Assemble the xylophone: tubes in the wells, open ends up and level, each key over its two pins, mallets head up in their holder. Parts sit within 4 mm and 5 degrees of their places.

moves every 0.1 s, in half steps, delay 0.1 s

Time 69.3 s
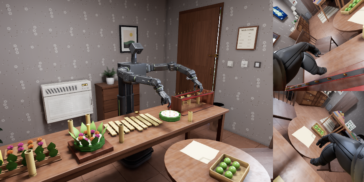C515 R557619593500600500570500429047t512509604i520569605m505569605r492534555l483532550e476570652 L658618698500600500430500571047t513491604i520431605m505431605r492467556l482468550e601561778

B488430491
B488432491
B488435490
B489438491
B490442492
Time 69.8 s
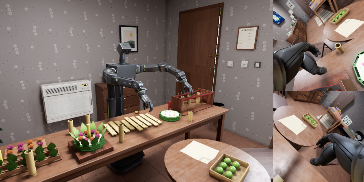C515 R516619568500600500567500426047t512509604i520569605m505569605r492534555l483532550e441570632 L621618669500600500433500574047t513491604i520431605m505431605r492467556l482468550e570561753

B491447493
B491453493
R501498506500500500500 B493460494
B494467495
B496475497
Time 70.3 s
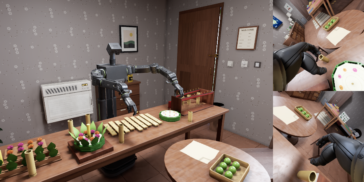C515 R487619551500600500565500424047t512509604i520569605m505569605r492534555l483532550e414570618 L595618650500600500435500576047t513491604i520431605m505431605r492467556l482468550e547561735

B497483498
B499492499
B499496499
B499493499
B499484498
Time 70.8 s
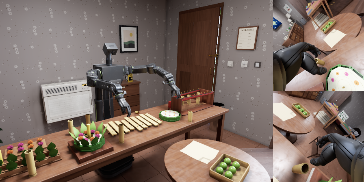C515 R479619547500600500565500424047t512509604i520569605m505569605r492534555l483532550e406570614 L587618644500600500435500576047t513491604i520431605m505431605r492467556l482468550e540562730

R492498501 L491496499500500500500 B499476497
B499468495
B498461493
B498454493
R498498503 B497448492
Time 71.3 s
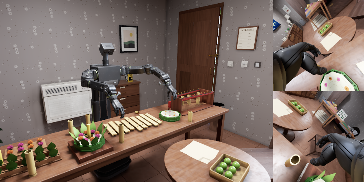C515 R468619540500600500564500423047t512509604i520569605m505569605r492534555l483532550e393570606 L578618635500600500436500577047t513491604i520431605m505431605r492467556l482468550e529561719

B497443492
B497439491
B497436490
B496433489
B496431489
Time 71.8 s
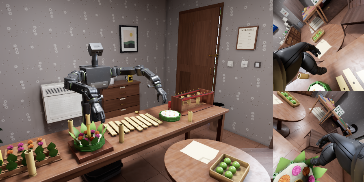C515 R435619518500600500561500421047t512509604i520569605m505569605r492534555l483532550e365570588 L548618610500600500439500579047t513491604i520431605m505431605r492467556l482468550e504562698

B496429489
B496429489
B496430489
L498498503 B496433489
B497436490
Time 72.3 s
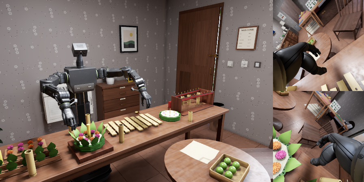C515 R396619495500600500558500418047t512509604i520569605m505569605r492534555l483532550e329570568 L512618583500600500442500582047t513491604i520431605m505431605r492467556l482468550e472562672

B497439491
B497444491
B497449492
B498455493
B498461494
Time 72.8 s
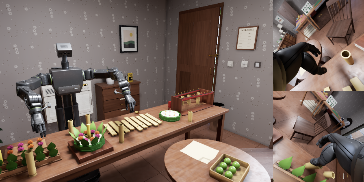C515 R362619477500600500555500417047t512509604i520569605m505569605r492534555l483532550e298570552 L482618560500600500445500583047t513491604i520431605m505431605r492467556l482468550e445561651

B498469495
B499477496
B500484498
hold
hold
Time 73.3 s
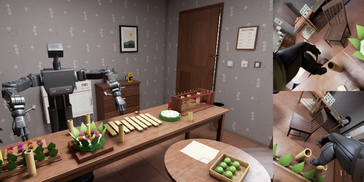C515 R346619469500600500554500416047t512509604i520569605m505569605r492534555l483532550e283570545 L466618550500600500446500584047t513491604i520431605m505431605r492467556l482468550e432562641

hold
hold
hold
hold
hold
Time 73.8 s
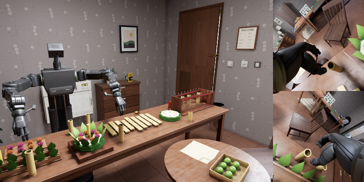C515 R346619469500600500554500416047t512509604i520569605m505569605r492534555l483532550e283570545 L467618550500600500446500584047t513491604i520431605m505431605r492467556l482468550e431562641

L498498503
hold
hold
hold
hold
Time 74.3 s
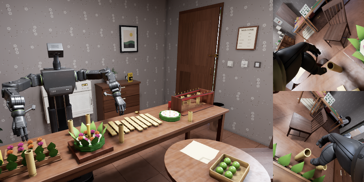C515 R346619469500600500554500416047t512509604i520569605m505569605r492534555l483532550e283570545 L467618550500600500446500584047t513491604i520431605m505431605r492467556l482468550e431561641

R507526493500498500500 L500518503
R518554485500496500500 L503538502500498500500
R518578485 L506566502500496500500
R513578492 L509578501
R504554498 L505576503
L499558504
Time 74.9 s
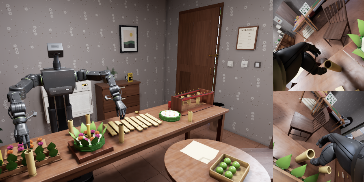C515 R349630466500600500555500417047t512509604i520569605m505569605r492534555l483532550e294577547 L468627550500600500445500583047t513491604i520431605m505431605r492467556l482468550e431567640

L497532505
hold
R497498508500498500500
hold
hold
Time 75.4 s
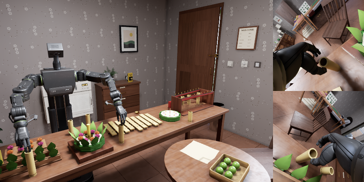C515 R349633465500600500555500417047t512509604i520569605m505569605r492534555l483532550e297579548 L468635550500600500445500583047t513491604i520431605m505431605r492467556l482468550e430571638

hold
hold
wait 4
R496510509 L498510503
R495522511 L498522503498498499500
R495532511 L499534502
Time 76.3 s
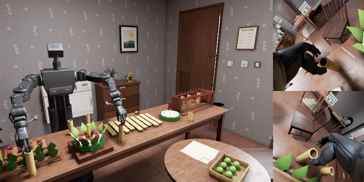C515 R349634466500600500556500417047t512509604i520569605m505569605r492534555l483532550e298580548 L468636550500600500445500583047t513491604i520431605m505431605r492467556l482468550e430572638

R496534509 L497538500
R497524508 L496526502
hold
R497500508497500500500
Rt500503500i500497500m500497500 L497498505t500497500i500503500m500503500
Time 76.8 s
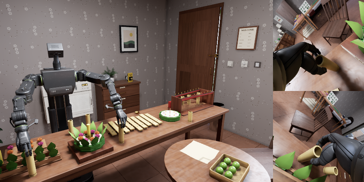C515 R349640466500600500556500417047t512509604i520569605m505569605r492534555l483532550e300583550 L469642550500600499444500583047t513491604i520431605m505431605r492467556l482468550e429575637

Rt500509500i500495500m500492500 Lt500491500i500508500m500508500
Rt500510500i500495500m500490500 Lt500495500i500502500m500502500
Rt500505500i500495500m500495500 Lt501482497i499508499m500508498r500499498l500499499
Rt501500500i500495500m501500500 Lt500498500i500504500m500504500r500499500l500499500
Rt500498500i500495500m500501500 Li500505500m500502500l500500501
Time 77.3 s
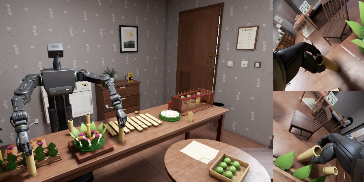C515 R349640466500600499556500417034t512516605i520563605m505562606r492534555l483532550e298583549 L468642550500600499444501583032t513481604i520437605m505436605r492466555l482467549e429575637

Rt501515497i499495499m500492498r500500499l500501499 Lt501488497i499507498m500507498r500500499l501500500
Rt502528492i498490498m499486496r500500497l500500498 Lt503470490i498513497m499512496r500500497l500500498
R498494506t502521495i499494499m500490497 L498494503t504462484i498516495m499516494
R498472506t502520495i499492498m500490497l501500498 L498474503t503466486l500500498e498484499
R497444508t502521494i499490498m500489496r500500498l501500498 L498446503t503467487i499518495m500517494r500500498l501500498e503470502
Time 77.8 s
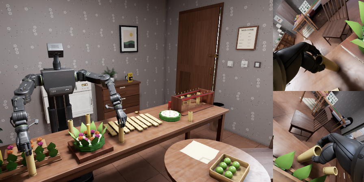C515 R349640466500600499556500417031t513518604i520561605m505561605r492534553l482532548e298583549 L468642550500600500444500583029t513480604i519439605m505438605r492466553l482467548e429575637

R495410507i499491498r500500498 L498412503t502471489i499516496m500516495r500500498
R494386508t501520494r500500498l500500498 L495388504t501474491i499514497m500514496r500500498l501500498
R497372510t501521494i499491498r499500498l500500498 L497374505t501479494i498510498m500511497r500500498l500500498
R502368514501502498500t501522493i499490497m500488496r499500498e491432496 L498370503t501484496i498507499m500508498r500500498e498442506
R514374525r500500498l500501498 L498370503t500488497i498505499m501507498r500500498l500500498e494442498
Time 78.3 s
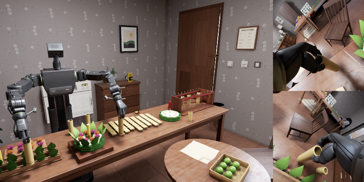C515 R349619466500600499556499417030t513518604i520561605m505561605r492534550l483533545e291573546 L468621550500600499444501583029t513481604i521440605m505438605r492466550l483467545e431565640

R527380538500504500500t502521494i499491498m500489496r500501498 L493370503500502500500t500491498i499504499m501505499r500499498e491444496
R542398559500506500500 L480372503500508500500l500499499e490446500
R555414575500510500500t502520494l500501499 L462380505500514500500t501486497i499507499m500508498
R566438591500512500500t502520495m499489497r500501499 L433402509500524500500t501481495i499509498m500510497r499499499
R576456597500512500500i498492499 L405426509500532500500t502479494i499510498m500511496l500499499
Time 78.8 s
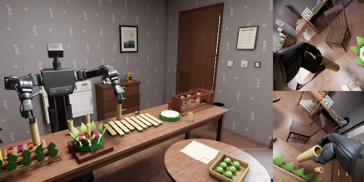C515 R357596477500600499552499414030t512518604i521561605m506561605r492535548l482534543e288559546 L465594550500600499449501586030t513481604i520439605m505438605r492465548l482466543e430552643

R578470601502512501500t501519495m499490497l500501500 L387456511502538501500
R581476601503512500500e540470516 L378478509502542501500t502480495
R581478601501512498500t501518495i499492498 L374492509502544501500t502481495i498509498m499510497r500499500
R581478601501512498500t501517496 L375496510500544500500e502492511
R579476603500512500500 L393498510500538500500t501482495i499508498m500509497e499492504
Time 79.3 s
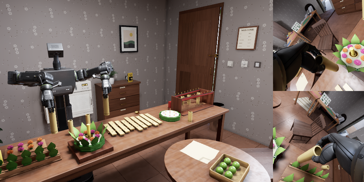C515 R375590498500600499543499410030t512518604i520561605m505561605r492536547l482535543e293551549 L440586552501600500476500597029t513481604i520440605m505438605r491464547l482465543e432546649

R579478603502512501500e571466535 L415500509500528503500t501483495
R578478601500512500500e576462541 L449502506500518503500
R577480596500510500500t501519495e579458551
R566482583500510500500e569468548 Lt501482495
R550484565e559476542
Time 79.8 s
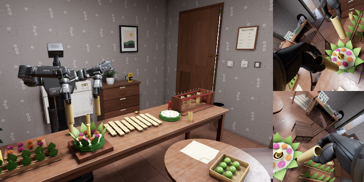C515 R393585520500600499535499406030t512518604i520561605m505561605r492536547l482535543e307543556 L427586553500600500492500600030t513481604i521440605m506438605r491464547l482465543e432545651

R527490538e535488527
R509494519501502498500t501520494i499492498 L494498501
hold
R494498501
Ri499491498m500489496 Lt502481495i498508498
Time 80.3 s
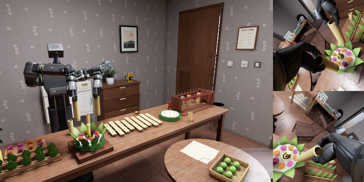C515 R398584527500600500532500405030t512518604i520561605m505561605r492536547l482535543e314539562 L427586553500600500493500600030t513481604i521440605m506438605r491464547l482465543e432545651

Rt502521494
hold
R496498499 L497498500
R494498498 Lt501480494i499509498m500510497
L496500499
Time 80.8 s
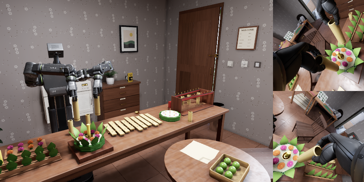C515 R398584527500600500532500405030t512518604i520561605m505561605r492536547l482535543e314539562 L427586553500600500493500600030t513481604i520440605m506438605r491464547l482465543e432545651

hold
hold
hold
hold
B500505501
Lt502481495 B500514503
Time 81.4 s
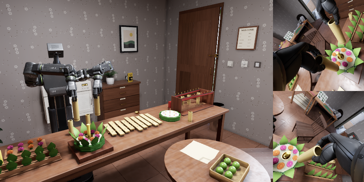C515 R398584527500600500532500405030t512518604i520561605m505561605r492536547l482535543e314540562 L427587552500600500493500600029t513481604i520440605m506438605r491464547l482465543e432546651

B501525506
B501535509
B501544511
R505500506499500502500 B500551512
Rt501520494 B500557513
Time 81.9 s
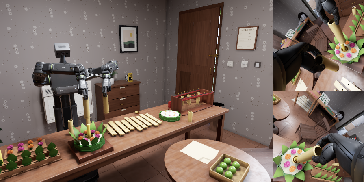C515 R416584538500600500535500406030t512518604i520561605m505561605r492536547l482535543e329540570 L444587564500600500490500599029t513481604i520440605m506438605r491464547l482465543e444546661

B500560515
B501562515
B501562515
R497498500 B501561515
B500557514
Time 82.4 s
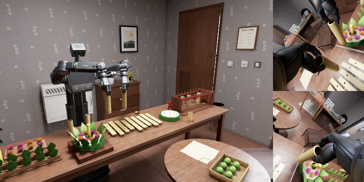C515 R450584561500600500540500408030t512518604i520561605m505561605r492536547l482535543e360540588 L477587589500600500484500599029t513481604i520440605m506438605r491464547l482465543e471546685

B500552513
B500545511
B501537509
B501528507
B500518504
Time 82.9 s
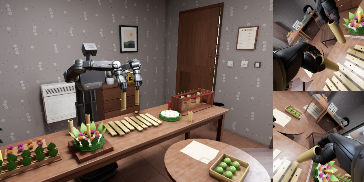C515 R475584581500600499544500410030t512518604i520561605m505561605r492536547l482535543e385539604 L500587610500600500480500598029t513481604i520440605m506438605r491464547l482465543e492545706

B500508502
B501506502
B502513503
L500498503 B504524505
B505535508
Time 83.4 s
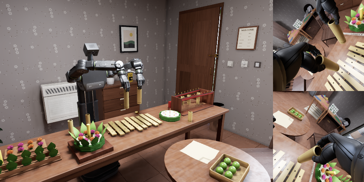C515 R479584584500600500545500411030t512518604i520561605m505561605r492536547l482535543e392540608 L505586614501600500479500598029t513481604i520440605m506438605r491464547l482465543e497545712

B506544511
B507551512
B508556513
B508560514
B509562515
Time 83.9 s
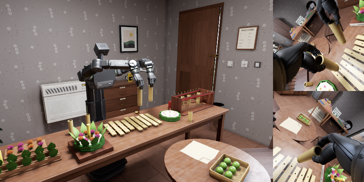C515 R505584601500600500548500412030t512518604i520561605m505561605r492536547l482535543e416540622 L529587632500600500475500597029t513481604i520440605m506438605r491464547l482465543e517546730

B509561515
B508559514
B507556513
B507551512
B506544511
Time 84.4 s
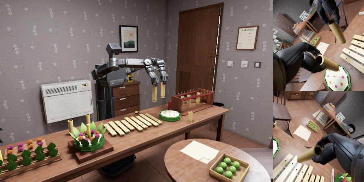C515 R538584626500600500553500415030t512518604i520561605m505561605r492536547l482535543e448540642 L561587658500600500470500596029t513481604i520440605m506438605r491464547l482465543e543546755

B505535508
B504525506
B502515504
B501507502
B502507501
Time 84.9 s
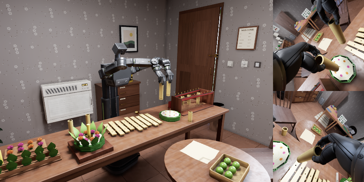C515 R555584640500600500555500417030t512518604i520561605m505561605r492536547l482535543e464539653 L577587673500600500468500595029t513481604i520440605m506438605r491464547l482465543e556545768

B505515504
B507527507
B510537509
B512546511
B514553513
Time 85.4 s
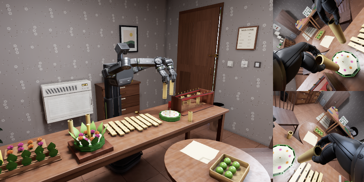C515 R567584649500600500557500418030t512518604i520561605m505561605r492536547l482535543e475540660 L588587682500600500466500594029t513481604i520440605m506438605r491464547l482465543e565546776

B515557514
B516560515
B516562516
B515562516
B515559515
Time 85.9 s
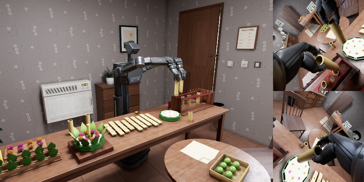C515 R600584674500600500561500421030t512518604i520561605m505561605r492536547l482535543e506540679 L619587708500600500461500592029t513481604i520440605m506438605r491464547l482465543e590546800

B514554514
B513548512
B511541510
B509533508
B506523506
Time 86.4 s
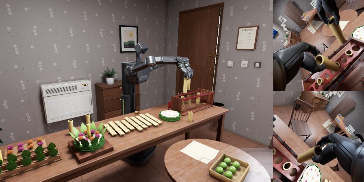C515 R625584695500600499565500424030t512518604i520561605m505561605r492536547l482535543e533539697 L642587730500600500457500590029t513481604i520440605m506438605r491464547l482465543e611545823

Lt500481495i498508498m500509497 B503512504
B502506502
B504510503
B509520505
Lt502480494m500510497 B514532508
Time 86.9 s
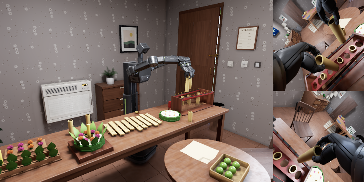C515 R632583702501600500566500425030t512518604i520561605m505561605r492536547l482535543e541539703 L649586737501600500455500589030t512481604i520440605m506438605r491464547l482465543e617545830

B518542511
B522550513
B524555515
B526559516
Lt502479494i499510498m499511497 B526561516
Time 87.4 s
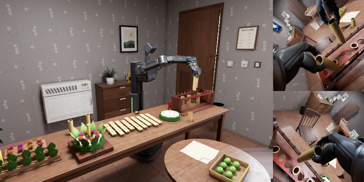C515 R661584723500600500569500428030t512518604i520561605m505561605r492536547l482535543e566540718 L676587759500600500451500587029t513481604i520439605m506438605r491464547l482465543e636546848

B526560516
B525557516
B523553515
B520546512
B516537510
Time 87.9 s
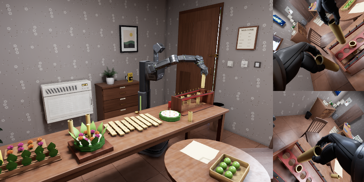C515 R693584751500600499573500432030t512518604i520561605m505561605r492536547l482535543e599539740 L706587787500600500446500584029t513481604i520440605m505438605r491464547l482465543e662546874

Lt502480494i499509498 B512527507
B507516504
hold
hold
R488520499 Lt501481495 B500500500
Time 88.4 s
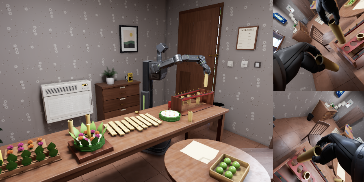C515 R703584759500600499575500433030t512518604i520561605m505561605r492536547l482535543e612539749 L715587796500600500445500583029t513481604i520440605m505438605r491464547l482465543e672545884

R491546506
R492578511498498499500
R492592511
R488586506e506532487
R489566502e508526496
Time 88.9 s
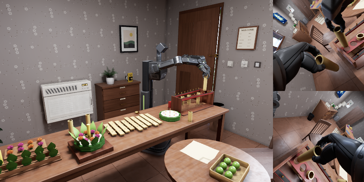C515 R701597761500600499575499434030t512518604i520561605m505561605r492536547l482535543e612544747 L716587797500600500445500583029t513481604i520440605m505438605r491464547l482465543e672546884

R491538499 Lt501482495i498508498m501510497
hold
hold
hold
Lt501481495
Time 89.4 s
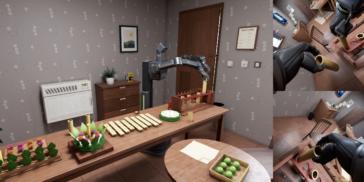C515 R700604761501600499575499434030t512518604i520561605m505561605r492536547l482535543e613547746 L715587796500600500445500583030t513481604i519439605m506438605r491464547l482465543e672546884

R497500500
R499504502
R500508503
R502508501
R500506500
R497508500
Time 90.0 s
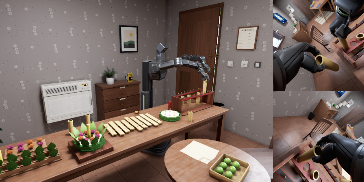C515 R701606761501600499575499434030t512518604i520561605m505561605r492536547l482535543e614547746 L715587796500600500445500583030t513481604i519439605m506438605r491464547l482465543e672546884

R496510499
R496514499
R496514499
R497510500
hold
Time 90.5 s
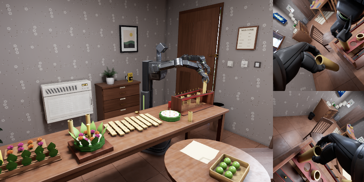C515 R701609761501600499575499434030t512518604i520561605m505561605r492536547l482535543e614549746 L715587796500600500445500583030t513481604i519439605m506438605r491464547l482465543e672546884

hold
hold
R496526499
R496554499
R496584499e515542506
R496596499e517552507
